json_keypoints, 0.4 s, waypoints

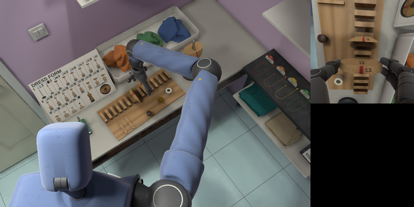R 827 36 104, 5 -2 -100, 70 72 2, 108, tips 0 -70 177, 15 60 178, -15 62 178. Base. Camera -58 -271 1668, 44 12 -89, 16 -99 -5
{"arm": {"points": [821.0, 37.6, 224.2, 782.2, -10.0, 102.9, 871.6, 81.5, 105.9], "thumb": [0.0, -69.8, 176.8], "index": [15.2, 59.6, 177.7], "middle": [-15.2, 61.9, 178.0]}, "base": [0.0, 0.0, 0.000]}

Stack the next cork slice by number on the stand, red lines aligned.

{"arm": {"points": [850.0, -51.8, 333.4, 812.3, -40.7, 206.7, 908.2, 12.9, 233.3], "thumb": [0.0, -62.4, 177.4], "index": [15.2, 54.1, 177.7], "middle": [-15.2, 54.5, 178.2]}, "base": [0.0, 0.1, 0.001]}
